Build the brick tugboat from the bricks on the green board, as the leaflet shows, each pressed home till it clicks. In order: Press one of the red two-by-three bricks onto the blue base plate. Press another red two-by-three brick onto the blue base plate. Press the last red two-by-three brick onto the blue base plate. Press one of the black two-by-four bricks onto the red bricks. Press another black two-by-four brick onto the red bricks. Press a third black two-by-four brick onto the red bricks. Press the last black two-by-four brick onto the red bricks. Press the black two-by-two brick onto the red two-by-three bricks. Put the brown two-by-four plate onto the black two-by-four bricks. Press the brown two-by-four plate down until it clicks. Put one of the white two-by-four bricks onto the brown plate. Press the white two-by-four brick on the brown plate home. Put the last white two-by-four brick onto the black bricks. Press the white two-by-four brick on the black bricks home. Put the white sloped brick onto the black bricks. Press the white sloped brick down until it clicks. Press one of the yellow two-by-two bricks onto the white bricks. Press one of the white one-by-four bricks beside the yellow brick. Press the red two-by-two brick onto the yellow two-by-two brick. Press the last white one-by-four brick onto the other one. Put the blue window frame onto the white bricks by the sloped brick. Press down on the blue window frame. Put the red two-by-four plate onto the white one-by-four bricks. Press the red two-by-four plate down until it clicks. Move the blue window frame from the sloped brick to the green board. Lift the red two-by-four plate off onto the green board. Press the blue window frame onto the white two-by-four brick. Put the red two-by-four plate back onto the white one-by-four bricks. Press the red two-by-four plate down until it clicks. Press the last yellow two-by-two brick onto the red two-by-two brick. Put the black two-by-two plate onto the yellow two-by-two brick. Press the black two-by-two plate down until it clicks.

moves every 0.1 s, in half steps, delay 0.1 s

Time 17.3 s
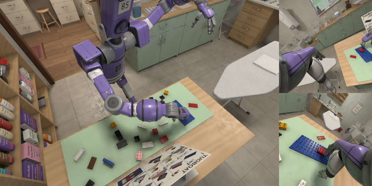C552 R554700349501600500592500539056t515511624i523582625m506582625r490540565e459648343 L593608456500600500430500571096t515512623i521394624m504394625r487393622e545599528

R414504432500520502500t500501500e408500460
R414500432502520500500e410496468
R414502432502520501500
R416498432500520500500
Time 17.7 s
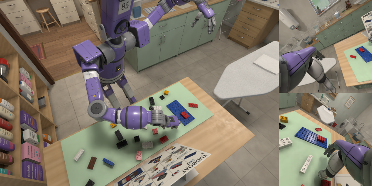C552 R536700335501600500597499525056t515511624i523582625m506582625r490540566e440648336 L593608456500600500430500571096t515512623i521394624m504394625r487393622e545599528

R416502434500520502500
R416502432500520502500
R416500432500520500500
R416500434500520500500e427486497
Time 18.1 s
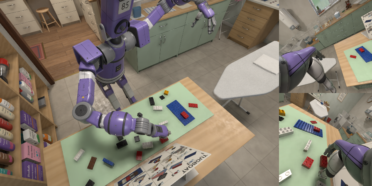C552 R519700321500600500599500511056t515511624i523582625m506582625r490540566e424647334 L593608456500600500430500571096t515512623i521394624m504394625r487393622e545600528

R414502432500520500500e430484500
R416500432500520502500
R422502438500518500500
R426502441500518500500
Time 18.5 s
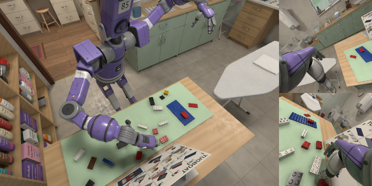C552 R502701307500600500600500497056t515511624i523582625m506582625r490540566e410645334 L593608456500600500430500571096t515512623i521394624m504394625r487393622e545599528

R441500452500514500500
R457500465500510502500
R478502485500506502500
hold
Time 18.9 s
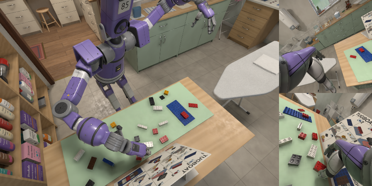C552 R492701300500600500599500489056t515511624i523582625m506582625r490540566e404644335 L593608456500600500430500571096t515512623i521394624m504394625r487393622e545599528

R500500498
hold
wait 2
R501520498500502500500t500505500i500495500m500495500
R501538496500504500500
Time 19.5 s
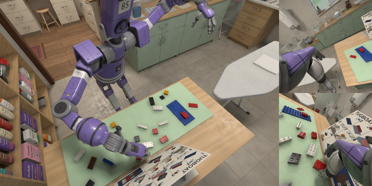C552 R493702300500600500599500488054t515512624i523581625m506581625r490540566e405644335 L593608456500600500430500571096t515512623i521394624m504394625r487393622e545599528

R501550498t500505500i500495500m500495500
R502544500t500504500i500495500m500495500
R500528500t500504500m500496500
Rt500504500i500495500m500496500
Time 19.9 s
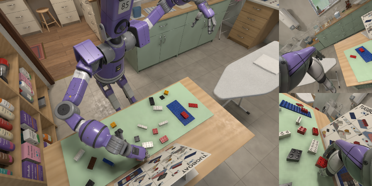C552 R493711299500600500599500487041t515518624i523574625m506574625r490540566e406648336 L593608456500600500430500571096t515512623i521394624m504394625r487393622e545599528

Rt500504500i500496500m500496500
Rt500504500i500496500m500496500
Rt499504500i500496500m500496500
Rt499504500i500496500m500496500
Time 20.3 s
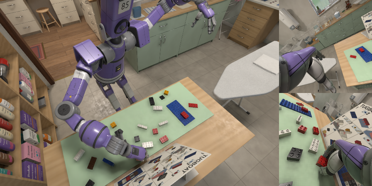C552 R493711299500600500599500487031t515523624i523569625m506569625r490540566e406648336 L593608456500600500430500571096t515512623i521394624m504394625r487393622e545599528

Rt500504500i500496500m500496500
Rt500499500i500498500m500501500
Rt501511498i500496499m500496499r500500499
Rt502522493i499491497m500491496r500500497
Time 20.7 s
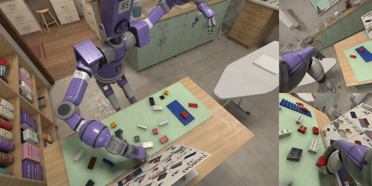C552 R493710299500600500599500487029t515524624i523567625m506568625r490540566e406648336 L593608456500600500430500571096t515512623i521394624m504394625r487393622e545599528

Rt503530490i498487496m499486495
Rr500500497
Ri498485495m499485494r500500497
hold
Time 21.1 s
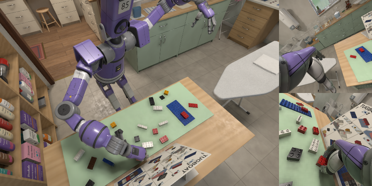C552 R493710299500600500599500487026t515526624i523567625m506567625r490540562e406648336 L593608456500600500430500571096t515512623i521394624m504394625r487393622e545599528

R500496500r500500497
R500476500e495484497
R505454503t502529490m500486495r500501497
R522442522500494500500
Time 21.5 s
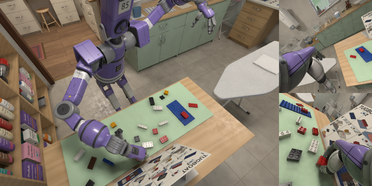C552 R493706299500600500599500487026t515526624i523567625m506567625r490541558e405645335 L593608456500600500430500571096t515512623i521394624m504394625r487393622e545599528

R544446545500488500500
R563466565500482500500i499486496r500501499
R576486578500478500500
R580500584500478500500e556506493
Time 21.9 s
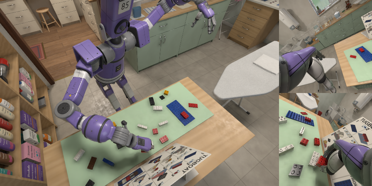C552 R504698311500600500600500498026t515526624i523567625m507567625r490542557e411644334 L593608456500600500430500571096t515512623i521394624m504394625r487393622e545599528

R582500583500478500500m499486494r500501499e562504493
R579498580500478500500e565506497
R580500584502476500500e570512500
R579500582500476500500e573510503
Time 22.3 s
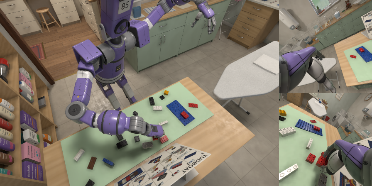C552 R521698328500600500599500514026t515526624i524567625m507567625r490543556e424646333 L593608456500600500430500571096t515512623i521394624m504394625r487393622e545599528

R580502584500478500500e578510506
R579498582500478498500e579506512
R579498582500478498500
R579498582500478500500
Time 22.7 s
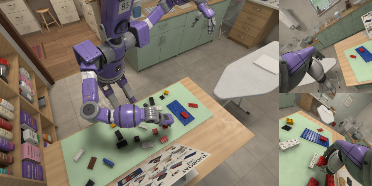C552 R537698345500600500595500530026t515526624i524567625m507567625r490543556e441647336 L593608456500600500430500571096t515512623i521394624m504394625r487393622e545599528

R577502580500478500500
R579500582500478498500
R580500584500478500500e590500542
R577500580500478500500e589496547
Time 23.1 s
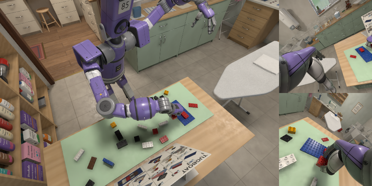C552 R553699362500600500589500545026t515526624i524567625m507567625r490543556e459649343 L593608456500600500430500571096t515512623i521394624m504394625r487393622e545599528

R571502574500480498500e579498549
R552514555500486498500
R530522530500492498500
R511520512
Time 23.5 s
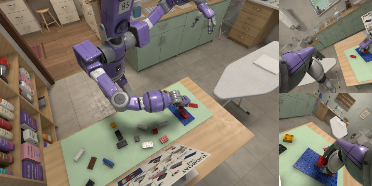C552 R564701374500600500584500554026t515526624i524567625m507567625r490543556e472649352 L593608456500600500430500571096t515512623i521394624m504394625r487393622e545599528

Rt504529490
R500500500500500500500
hold
hold
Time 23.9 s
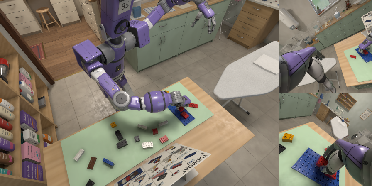C552 R565702374500600500584500555026t515526624i524567625m507567625r490543556e473650352 L593608456500600500430500571096t515512623i521394624m504394625r487393622e545599528

hold
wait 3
R499506496
R497514495
R497522495
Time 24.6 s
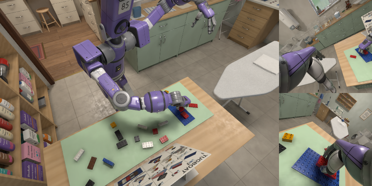C552 R564703373500600500584500555026t515526624i524567625m507567625r490543556e472651352 L593608456500600500430500571096t515512623i521394624m504394625r487393622e545599528

R499526496
R501524496
R501518496
hold
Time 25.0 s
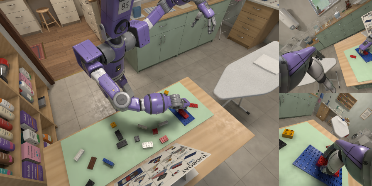C552 R564708373500600500584500555026t515526624i524567625m507567625r490543556e472653353 L593608456500600500430500571096t515512623i521394624m504394625r487393622e545599528

R502502500
R505502503
R508502506
R507502504
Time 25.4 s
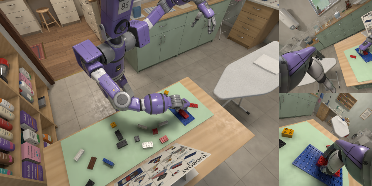C552 R565708373500600500584500555026t515526624i524567625m507567625r490543556e473653354 L593608456500600500430500571096t515512623i521394624m504394625r487393622e545599528

hold
R498500499
R495502497
R495508497
